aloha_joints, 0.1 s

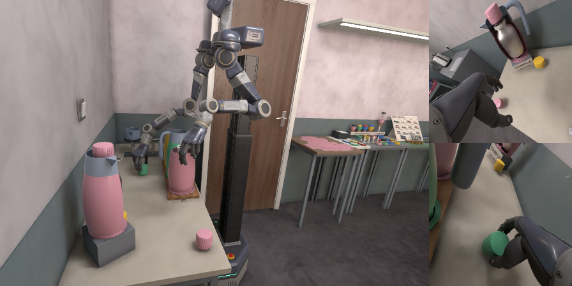R joints -17 23 27 31 36 -44 -94, 468 -68 52, 0 1 -100, 49 87 0, 56, tips 15 10 125, 24 82 126, 6 81 125, -10 40 66, -21 39 60. L joints -17 -36 43 119 4 -59 34, 269 418 289, -1 0 -100, -67 -74 1, 67, tips 15 -6 124, 24 -87 125, 7 -87 125, -10 -41 65, -22 -39 59. Torso joints 828. Base. Camera 432 1302 635, -28 -92 -29, -96 27 8
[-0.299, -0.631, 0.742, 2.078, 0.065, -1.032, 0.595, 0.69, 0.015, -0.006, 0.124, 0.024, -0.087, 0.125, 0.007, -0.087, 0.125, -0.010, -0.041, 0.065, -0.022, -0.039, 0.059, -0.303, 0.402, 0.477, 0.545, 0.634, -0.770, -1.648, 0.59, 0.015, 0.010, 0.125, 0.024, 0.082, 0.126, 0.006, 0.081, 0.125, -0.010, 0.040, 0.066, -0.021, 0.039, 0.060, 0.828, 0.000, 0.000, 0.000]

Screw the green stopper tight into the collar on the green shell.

[-0.299, -0.631, 0.742, 2.079, 0.065, -1.032, 0.595, 0.69, 0.015, -0.006, 0.124, 0.024, -0.088, 0.125, 0.007, -0.087, 0.125, -0.010, -0.041, 0.065, -0.021, -0.039, 0.059, -0.303, 0.401, 0.477, 0.547, 0.634, -0.771, -1.647, 0.44, 0.015, 0.013, 0.124, 0.024, 0.079, 0.125, 0.006, 0.079, 0.125, -0.010, 0.040, 0.066, -0.021, 0.039, 0.059, 0.828, 0.000, 0.000, 0.000]
